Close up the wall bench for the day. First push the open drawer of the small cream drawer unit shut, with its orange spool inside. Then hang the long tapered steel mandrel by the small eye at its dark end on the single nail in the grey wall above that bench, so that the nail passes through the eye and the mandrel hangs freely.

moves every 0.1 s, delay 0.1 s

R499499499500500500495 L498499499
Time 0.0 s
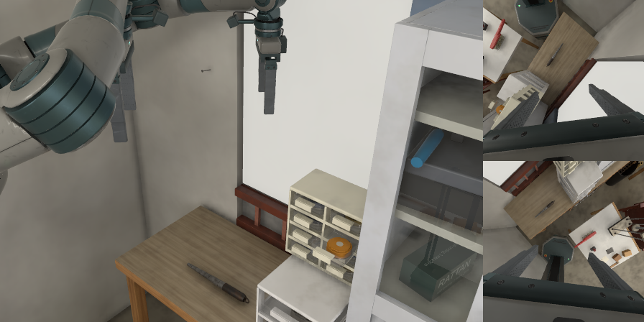C531 R445609469500600500507500400128e446559386 L517630544500600500493500600128e439576575

R503503498500500499500
R511509495501499497487
R523518491501497495500
R535527487502496493486
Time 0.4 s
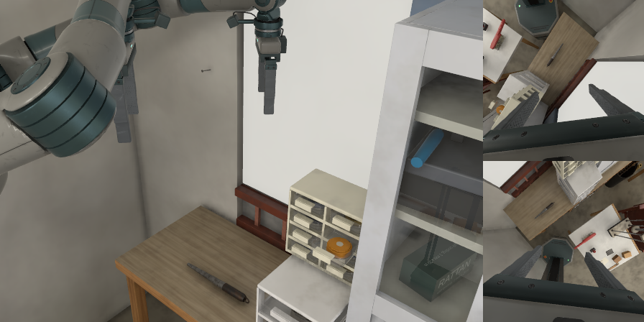C531 R447611469502600500508500400111e446560386 L517630544500600500493500600128e439576575

R545535484502495491500 L499499499
R551539482503495489487e507533475
R553541482503495488500e505534473
R554541481503494488486e503534473
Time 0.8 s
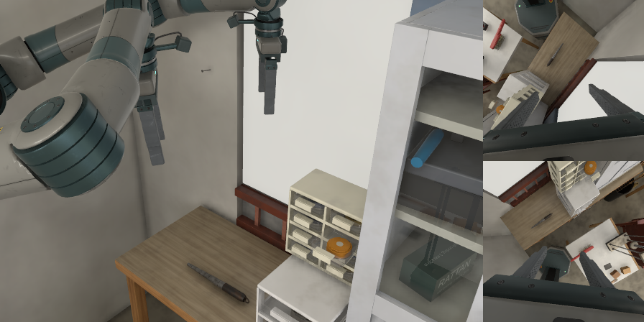C531 R465625463514599504514502401084e449572377 L518630543500600500493500600128e439576575

R553541482503494488500
R554540482503494487487
R554540482503494487500
R554540482503494487487
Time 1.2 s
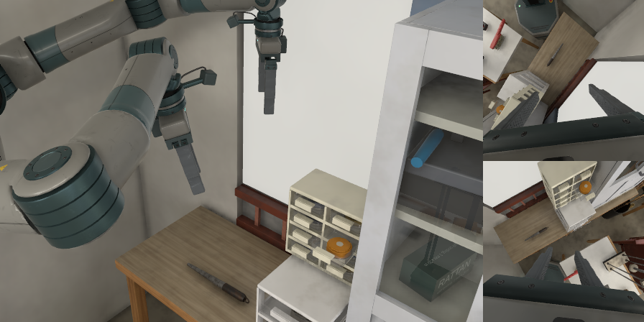C531 R484639457527596509522503402057e450584368 L517630543500600500493500600128e439576575

R554541482503494487500
R554540482503494487486
R554540482503494487500
R554540482503495488487e496535484
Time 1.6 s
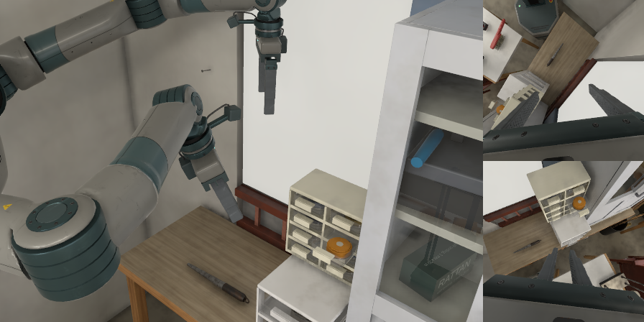C531 R501652451537592514528503404030e449594362 L517630543500600500493500600128e439576575

R554540483503495488500e496532487
R554540483503494487491
R553538483503494487500
R551536483503495488494
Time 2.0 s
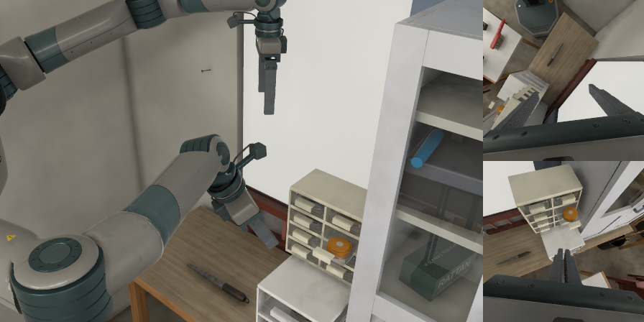C531 R522668444549584520536501407006e447608356 L517630543500600500493500600128e439576575

R543530486503496490500
R532523490502497492500
R520513494502498494500
R509506497
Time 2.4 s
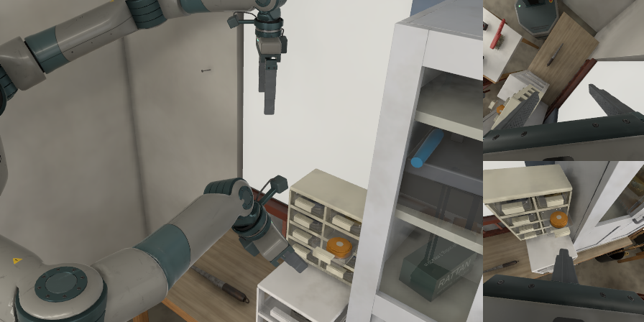C531 R534677440556579524540500408000e447615355 L518630543500600500493500600128e439576575

R503500499
hold
hold
hold
hold
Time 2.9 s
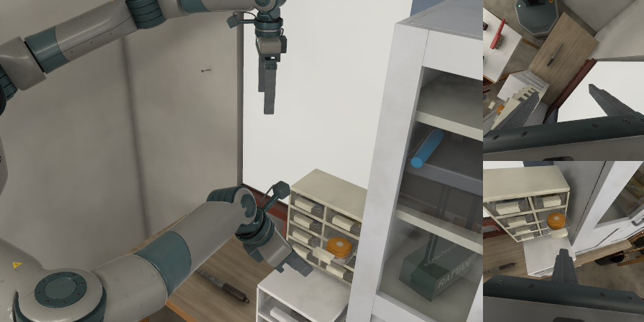C531 R536678440557578525540500409000e446616355 L517630543500600500493500600128e439576575

hold
R497498501
hold
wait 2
R500499501
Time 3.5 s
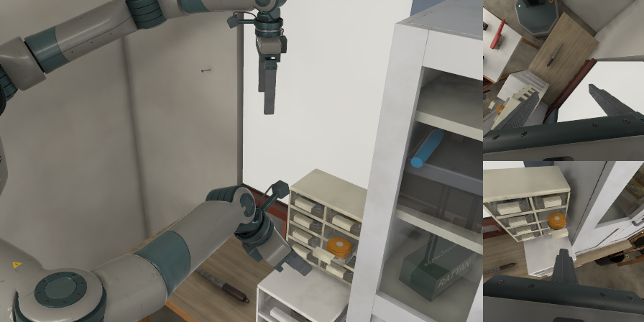C531 R536677440557578525540500409000e446616355 L517630543500600500493500600128e439576575

R504499506
R510499513
R515498518
R518498522
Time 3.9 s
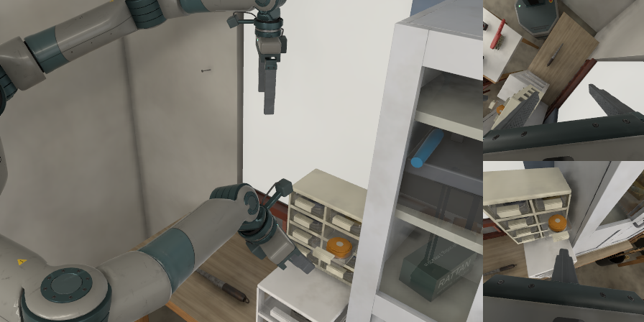C531 R538678442557578526540500409000e448616357 L517630543500600500493500600128e439576575

R519498522
R519499523500499500500
R519498522
R519498522
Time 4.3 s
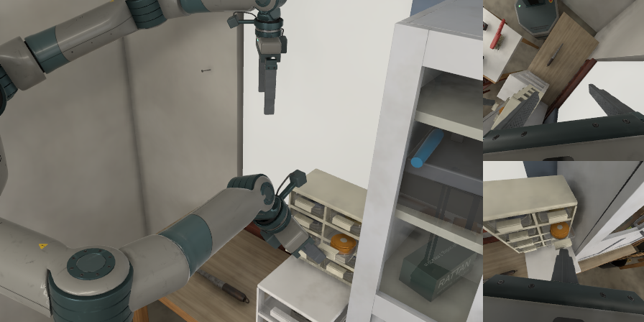C531 R545678450557578526541500409000e452617365 L517630543500600500493500600128e439576575

R517498520
R516499519
R512499515
R508499511
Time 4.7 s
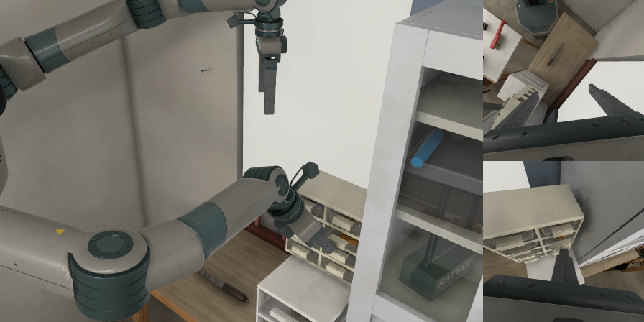C531 R552677458557578526541500409000e457617377 L517630543500600500493500600128e439576575

R504499506
hold
R500499502500500500500
hold
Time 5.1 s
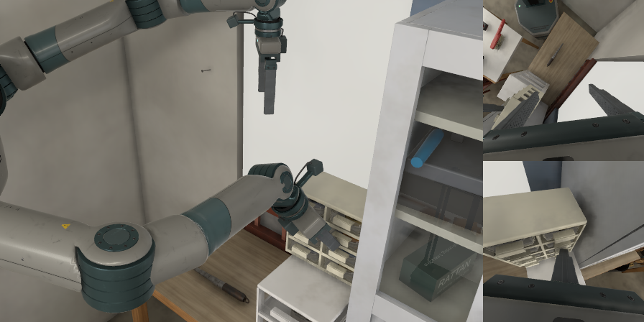C531 R553677459557578526541500409000e458617379 L517630543500600500493500600128e439576575

hold
R499499501
R498499500 L499500500
R494499495 L500505499501503498500
R488498489 L501512497502506496496
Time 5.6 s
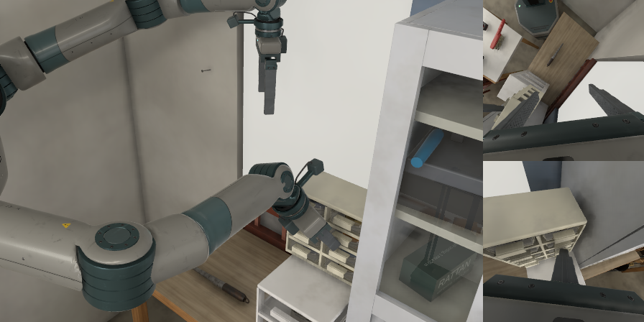C531 R554677459556578526541500409000e458617379 L517630543500600500493500600128e439576575

R479493478 L502522494504510493500
R473485470 L503530491506514490500
R470473465 L503536489507517489500
R471463466 L504539488507518488495e499516512
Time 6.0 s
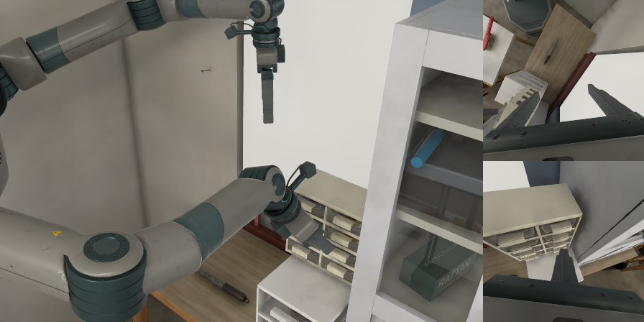C531 R548676453557578526541500409000e455616371 L519637542507600504503496600124e438578578

R473459470 L504540488507519488500e499516511
R476461474 L504541489507519487497e499516511
R481468480 L503541489507519487500e499518511
R486476486 L502540489506520488500e499520511
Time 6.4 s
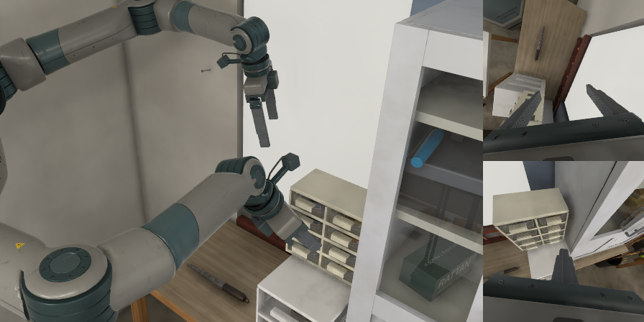C531 R539663442557578526541500409000e448609357 L521651538523597510524485596116e437583583

R492486492 L501539489505520488500e499521511
L501538489505520488495e498521511
R498497500 L500536489505520488500
L499536489505521489500
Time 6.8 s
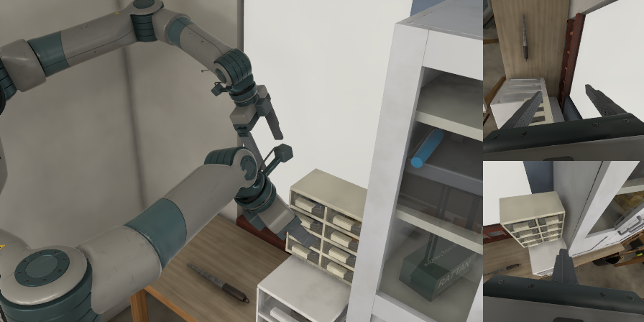C531 R536657438557578526541500409000e446606353 L522665534539592510542473586111e436589588

L499535489504521489500
L498535489504521489495
L497534490504521489500
L496533490504521490497e495524511
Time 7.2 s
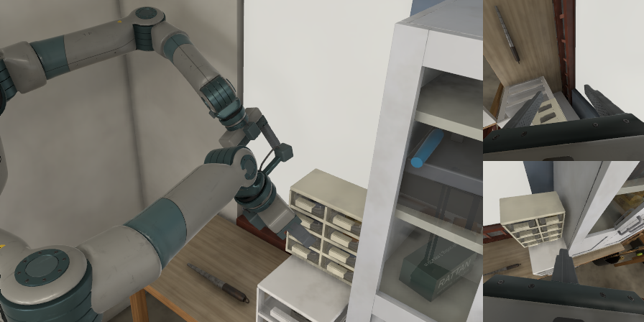C531 R536657438557578526541500409000e445606353 L522677530553585503558461572106e435597592

L495532491504522490500e495525510
L495532492504522490500e495524509
L494531491504522491500e493526511
Re502501503 L492531492504522491495e493525510
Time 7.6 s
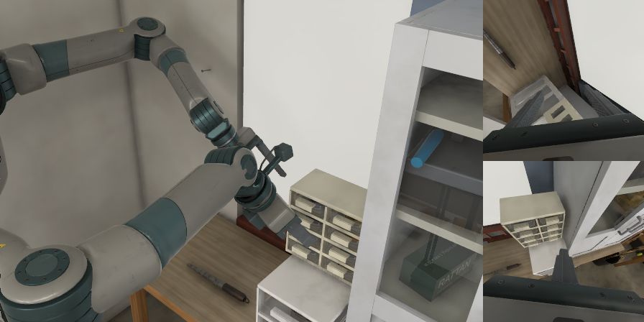C531 R536657439557578526541500409000e446606353 L521691527563577491570449550103e432607597

L491530491504522492500
L491529491504522492500
L490528492504522493500
L489528491504522493495
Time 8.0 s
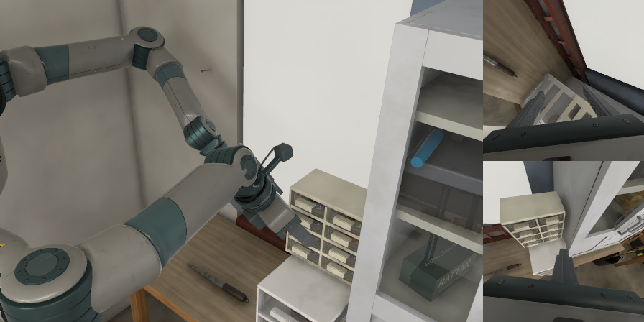C531 R536657439557578526541500409000e446606353 L519700524566573480575441531098e430613600

L488527491504523494500
L488527491504523494500
L488525492505523494500
L487526492505523495495
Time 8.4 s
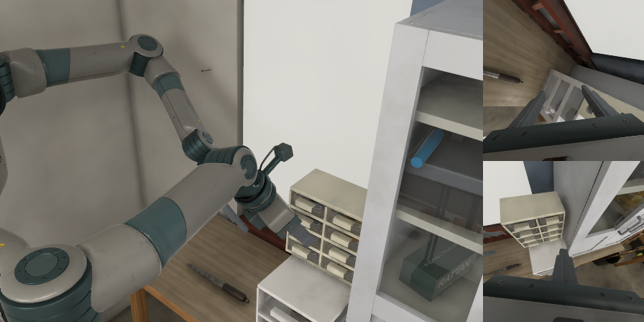C531 R536657439557578526541500409000e446606353 L515711521563569464575433504093e427621602

L487524492505523496500
L487523493505523497500
L487522494505523498500
L487521494506523498495
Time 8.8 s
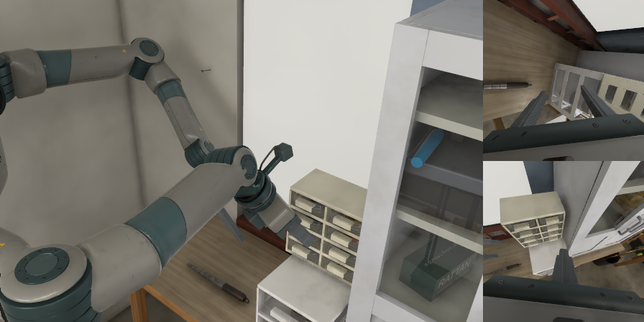C531 R536657439557578526541500409000e446606353 L511719518556568453570431482088e428621601

L487520495506523499500
L487520496506523499500
L487519498507523500500
L486519499507523501496
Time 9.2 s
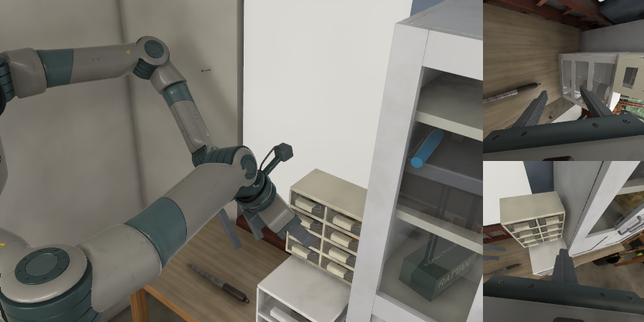C531 R536657439557578526541500409000e446606353 L507728516541571443559432457083e435618593

L487518500507523501500
L487518501508523501500e516501473
L486517501508523501500e513507477
L486516502509522502495e511509479
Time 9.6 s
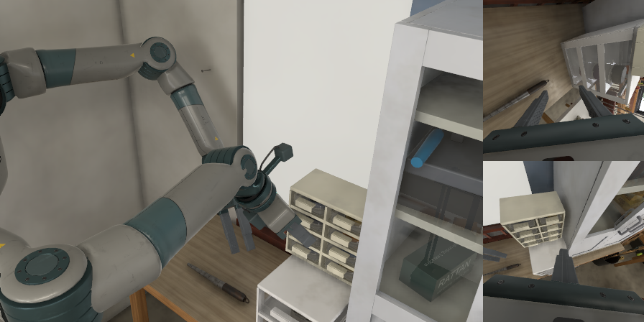C531 R536657439557578526541500409000e446606353 L503734516526576440546436439079e440616586

L486516503509522502500e510510479
L487516504509522502500e509512479
R499499500 L487515504509522502500e509517480
L487515504509522502496e507517481
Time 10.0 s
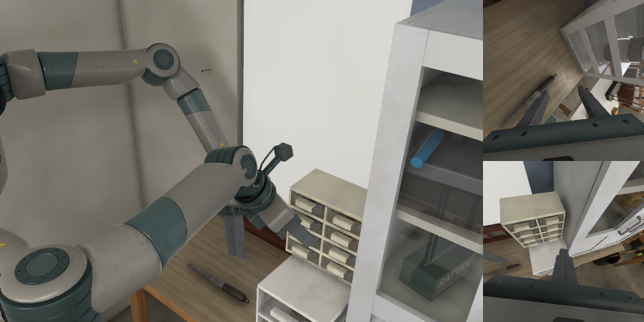C531 R536657439557578526541500409000e446606353 L499739517509582444528444422074e443619580

L487515504510522503500e506519480
L487514504510521503500e506520480
L487514504510521502500e507521479
L488513504510521502495e505522480
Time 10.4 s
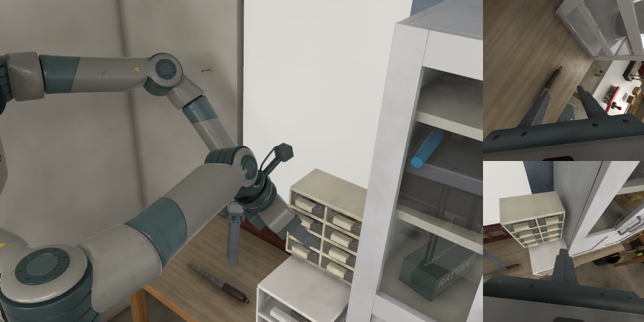C531 R536657439557578526541500409000e446605353 L495745518493588453507454412070e445624574

L488513503511522502500e505521477
L489513504511521503500e504522475
L489513504511521503500e503524475
L490512505511521502496e503525476
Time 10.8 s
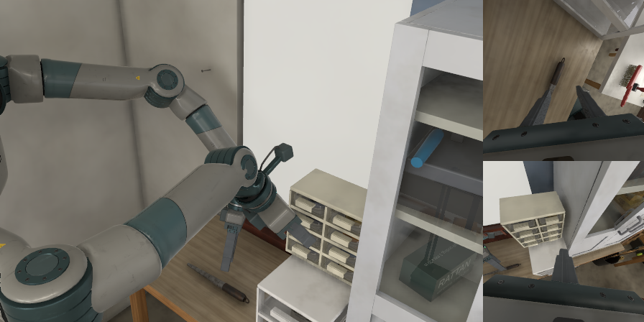C531 R536657439557578526541500409000e446606353 L491750520480593468485465408065e446630567

L490512505511521502500e503525474
L492511506512521502500e501525473
L491512505512521503500e500527470
L492511505512521502496e501524469
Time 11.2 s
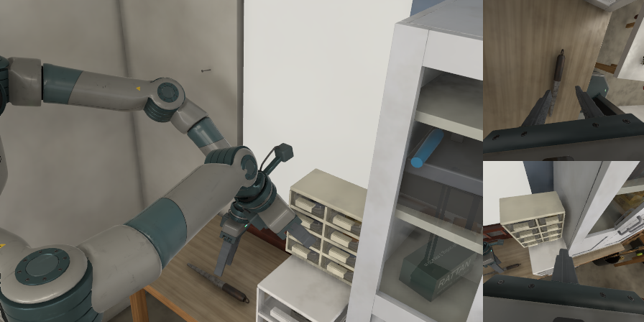C531 R536657439557578526541500409000e446606353 L488755521471595487463476410061e447637560

L492511505511520502500
L494510505510519502500
L495507504508515502500
L496505503506511502500
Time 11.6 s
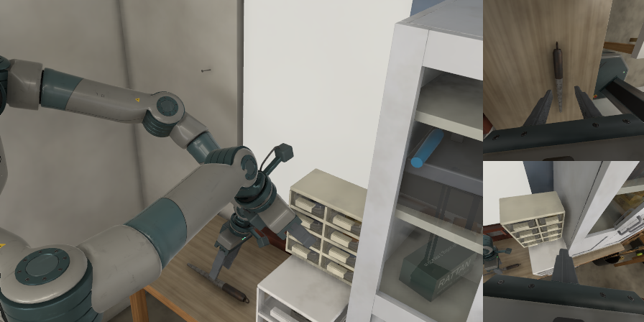C531 R536657438557578526541500409000e446605353 L486759523467594507442486420057e448643551

L497502502504506501500
L498501502
hold
hold
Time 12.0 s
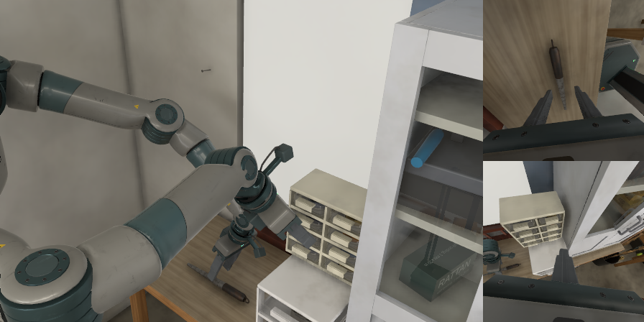C531 R536657438557578526541500409000e446605353 L485760524467593516435489425057e448645545

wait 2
L497498501
L496498501
L497498501
hold
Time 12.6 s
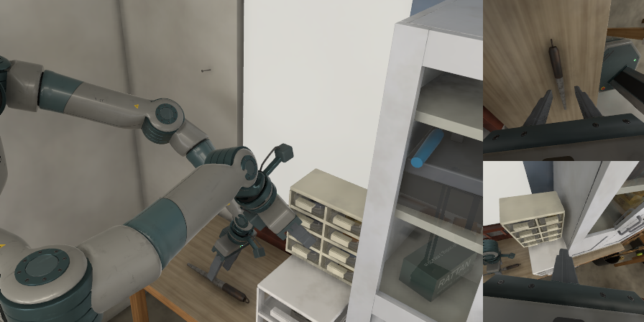C531 R536657438557578526541500409000e446605353 L485760524467593516435489425057e448644546

hold
L500507501500500500492
L502516501500500500486
L502524501
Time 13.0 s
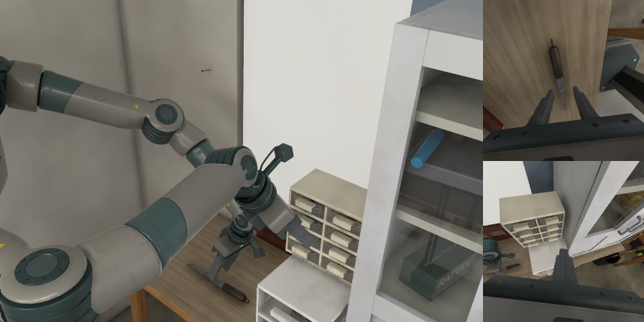C531 R536657438557578526541500409000e446605353 L485762524467593516435489425043e448645546

L502525501500500499497
L500523501
L499518501
L498511501
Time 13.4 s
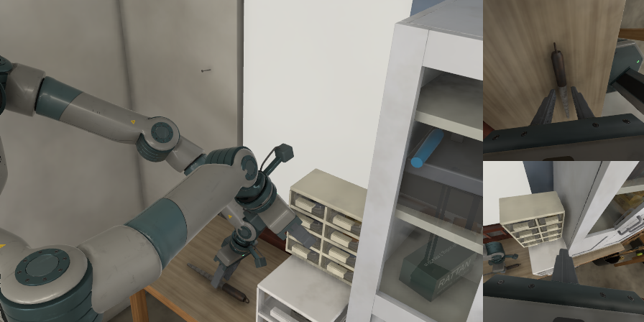C531 R536657438557578526541500409000e446605353 L486770524467593515435489425040e445654538

hold
hold
L498498501500500500460
hold
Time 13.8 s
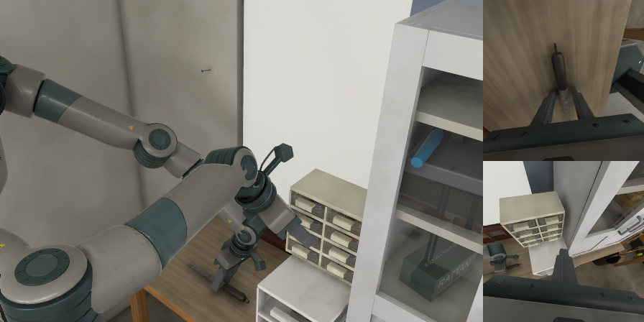C531 R536657438557578526541500409000e446605353 L486773524467593516435490425040e443658536

L498498500
hold
hold
hold
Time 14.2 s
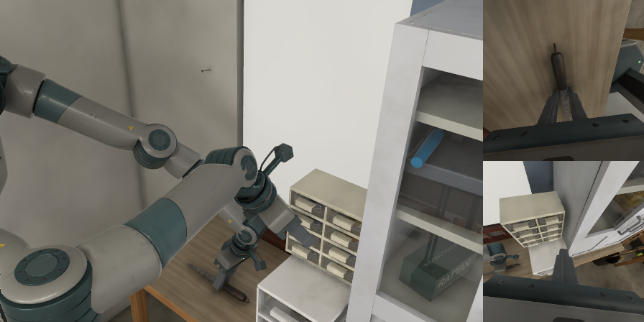C531 R536657438557578526541500409000e446605353 L486772524467593516435489425024e443658535

L498490501500500499500
L498481502
L497467506502497497500e510469537
L496455510503494495500e510461547
L495450514504491492500e508454552
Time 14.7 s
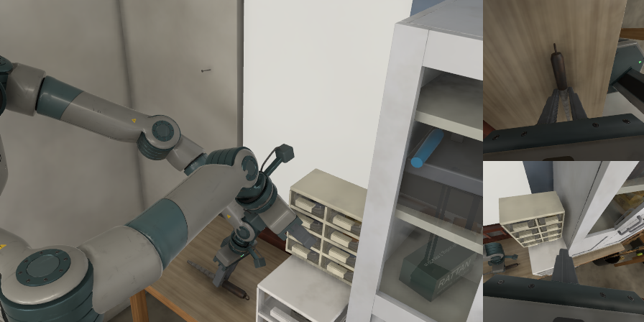C531 R536658438556578526541500409000e446606353 L486767525469594517436492424024e446648547

L495450516504489491500e505453547
L494459515504490492500e503461534
L495470511503492494500e501472522
L496482506e500486510
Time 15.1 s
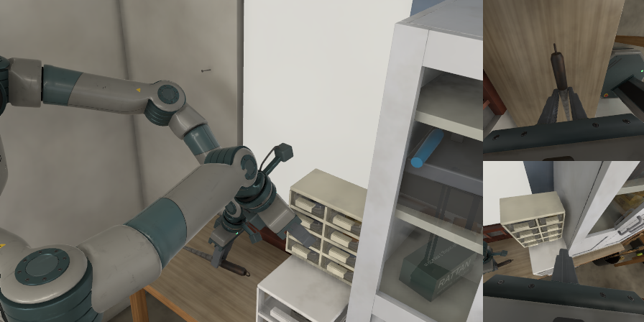C531 R536657439557578526541500409000e445606353 L485753529476596518444502417024e448636560

L497490503e501495502
hold
hold
hold
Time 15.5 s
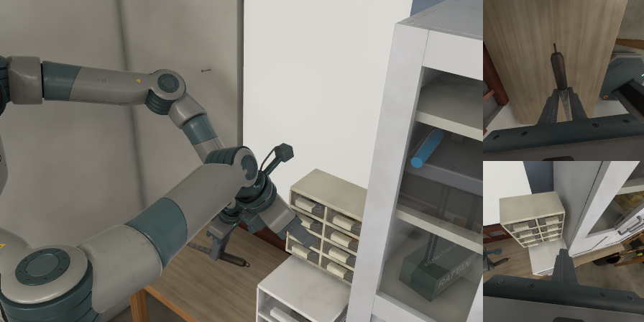C531 R536657438557578526541500409000e446606353 L484749531478596519447504415024e448631563

L498493504501497498500
L496487508502495495500e498495512
L495478515504491492500e494489524
L493472520505488489500
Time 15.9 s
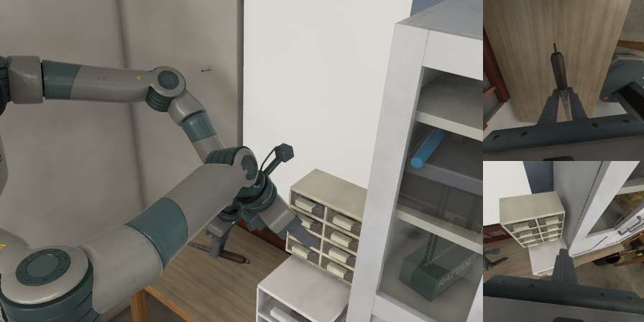C531 R536657438557578526541500409000e446606353 L483747532480596520450507414024e447630565

L493467523506485487500
L491466524507484487500e490477530
L492466524508484487500e489482528
L492467523508484487500e489484525
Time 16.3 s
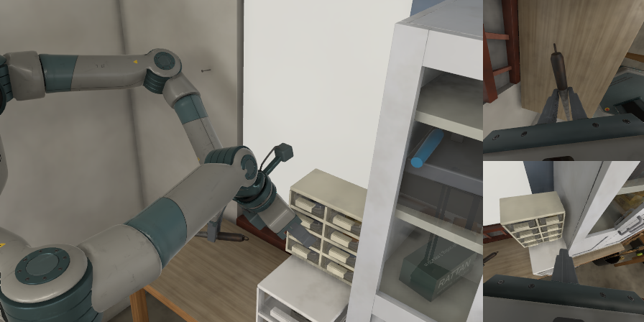C531 R536657439557578526541500409000e445605353 L481736540492597524468521407024e444621576

L492468523508484486500
L493468523508483486500
L492469523508483486500
L492469522508483486500
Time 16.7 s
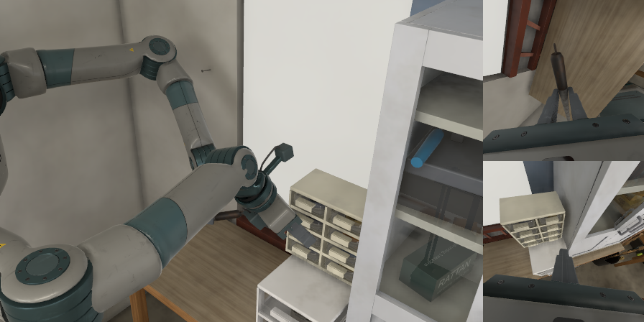C531 R536657439557578526541500409000e446606353 L479725549503594534495534406024e439613586

L492469522508484486500
L493469521508484486500
L493470521508484486500
L492471521508483486500e493500510
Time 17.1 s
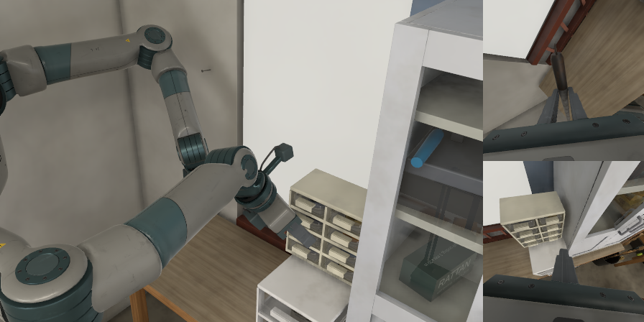C531 R536657439557578526541500409000e446606353 L477716556511590542516540410024e437609590

L491471521508483486500e493501510
L491470521508483486500
L492470521508484485500
L492470521509484485500
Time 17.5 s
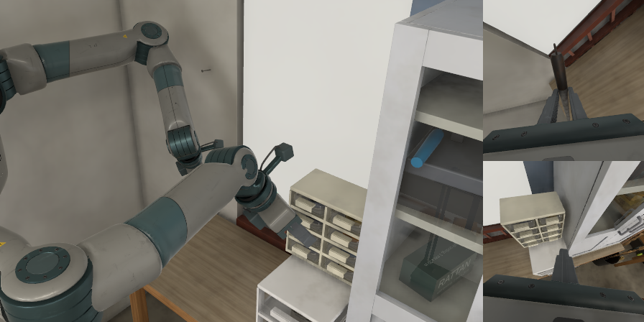C531 R536657439556578526541500409000e446605353 L474706565516582554544543421024e433607595

L491469520509484486500
L491469520509483486500e499491501
L491469521508483486500e500486498
L490469521508483486500e500486498
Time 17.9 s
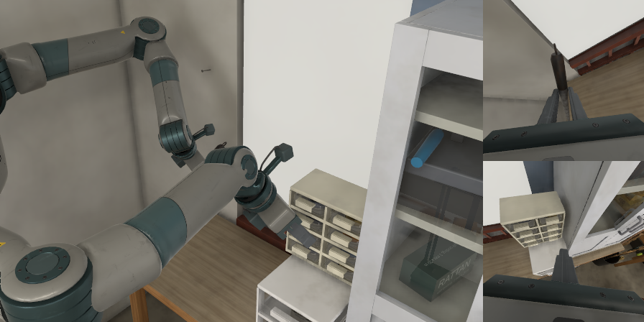C531 R536657439557578526541500409000e446605353 L472697571518575564563541434024e432605596

L490468522508484486500e499488499
L489468522509484486500e498491501
L489468522509484486500e498493501
L489468522509483486500e497493503
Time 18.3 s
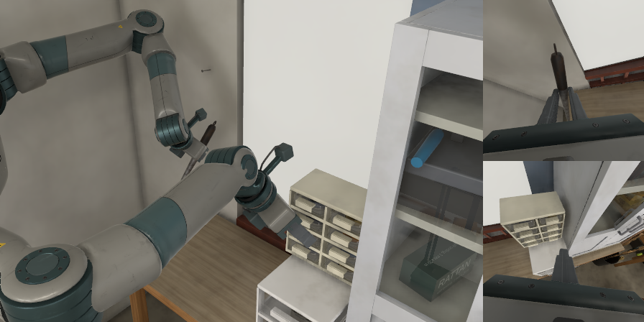C531 R536657439557578526541500409000e446606353 L469687579516565574581534452024e431600597

L489466522508483485500e496492503
L488466522508483485500e497485501
L487465523509484486500e498479498
L487464523509484486500e497475498
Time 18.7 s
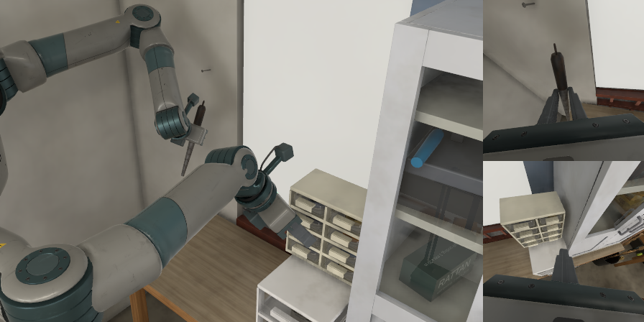C531 R536657439557578526541500409000e446606353 L465676587511556582594522473024e429597599

L487464523508484487500e497474495
L488465522507485487500e496471494
L489471518506488490500e497474494
L491478513505491493500e499480493
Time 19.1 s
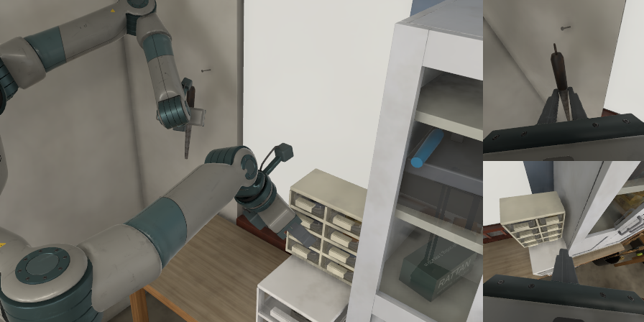C531 R536657439557578526541500409000e446606353 L461665595503547588599508492024e427587599

L494486506503495496500
L497492502
hold
hold
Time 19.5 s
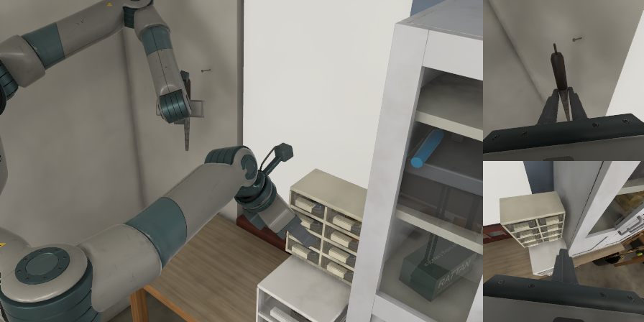C531 R536657439557578526541500409000e446606353 L460661597500545589600503498024e426582598

hold
L499498499502500500500
L500498501501499500500
L502498505501497500500
L504498510499493501500
L506498514499490502500
